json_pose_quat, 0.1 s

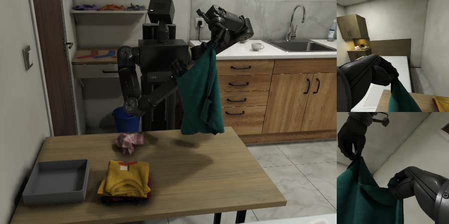R 545 11 1128, 100 -2 1, -1 -42 91, 0, tips 14 43 100, 20 50 105, 4 46 104, -10 43 103, -23 45 92. L 616 110 1245, 51 -48 -71, -84 -46 -29, 0, tips 9 -46 99, 20 -44 104, 2 -52 107, -10 -42 103, -23 -44 92. Base. Camera 1717 -257 1489, -89 16 -42, 17 99 2
{"right": {"position": [0.545, 0.011, 1.128], "rotation": [0.386, 0.599, 0.372, 0.595], "gripper": 0.000, "thumb": [0.014, 0.043, 0.100], "index": [0.020, 0.050, 0.105], "middle": [0.004, 0.046, 0.104], "ring": [-0.010, 0.043, 0.103], "little": [-0.023, 0.045, 0.092]}, "left": {"position": [0.616, 0.110, 1.245], "rotation": [0.060, 0.770, -0.514, 0.373], "gripper": 0.000, "thumb": [0.009, -0.046, 0.099], "index": [0.020, -0.044, 0.104], "middle": [0.002, -0.052, 0.107], "ring": [-0.010, -0.042, 0.103], "little": [-0.023, -0.044, 0.092]}, "base": [0.000, 0.000, 0.000]}

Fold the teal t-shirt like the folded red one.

{"right": {"position": [0.540, -0.004, 1.143], "rotation": [0.315, 0.602, 0.425, 0.598], "thumb": [0.017, 0.059, 0.090], "index": [0.017, 0.032, 0.097], "middle": [0.004, 0.041, 0.101], "ring": [-0.010, 0.043, 0.102], "little": [-0.023, 0.046, 0.092]}, "left": {"position": [0.603, 0.128, 1.234], "rotation": [0.017, 0.739, -0.570, 0.359], "gripper": 0.001, "thumb": [0.016, -0.063, 0.088], "index": [0.016, -0.031, 0.098], "middle": [0.004, -0.038, 0.101], "ring": [-0.010, -0.042, 0.102], "little": [-0.023, -0.043, 0.092]}}
